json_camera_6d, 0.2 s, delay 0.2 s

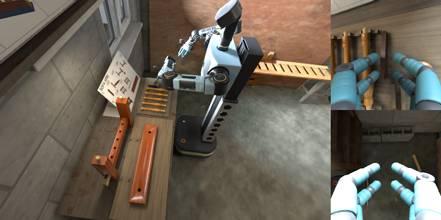R 148 -519 1482, -49 49 72, 11 -79 61, 19, tips 18 -18 131, 19 18 131, -19 17 131, -19 -17 131. L -68 -210 1291, -47 69 55, 15 -56 82, 23, tips 19 20 131, 19 -19 131, -19 -19 131, -19 19 131. Base. Camera 1742, 5 -60 -80
{"right": {"position": [0.148, -0.519, 1.482], "rotation": [-0.865, -0.376, -0.331, 0.111, -0.788, 0.606], "gripper": 0.019, "thumb": [0.018, -0.018, 0.131], "index": [0.019, 0.018, 0.131], "middle": [-0.019, 0.017, 0.131], "ring": [-0.019, -0.017, 0.131]}, "left": {"position": [-0.068, -0.210, 1.291], "rotation": [-0.870, -0.466, -0.161, 0.147, -0.555, 0.819], "gripper": 0.023, "thumb": [0.019, 0.020, 0.131], "index": [0.019, -0.019, 0.131], "middle": [-0.019, -0.019, 0.131], "ring": [-0.019, 0.019, 0.131]}, "base": [0.000, 0.000, 0.000]}

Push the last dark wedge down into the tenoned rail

{"right": {"position": [0.147, -0.519, 1.482], "rotation": [-0.865, -0.376, -0.332, 0.110, -0.788, 0.605], "gripper": 0.019, "thumb": [0.018, -0.018, 0.132], "index": [0.019, 0.018, 0.131], "middle": [-0.019, 0.017, 0.131], "ring": [-0.019, -0.018, 0.131]}, "left": {"position": [-0.068, -0.209, 1.291], "rotation": [-0.870, -0.467, -0.160, 0.147, -0.555, 0.819], "gripper": 0.009, "thumb": [0.019, 0.011, 0.131], "index": [0.019, -0.013, 0.131], "middle": [-0.019, -0.013, 0.131], "ring": [-0.019, 0.013, 0.131]}, "base": [0.000, 0.000, 0.000]}
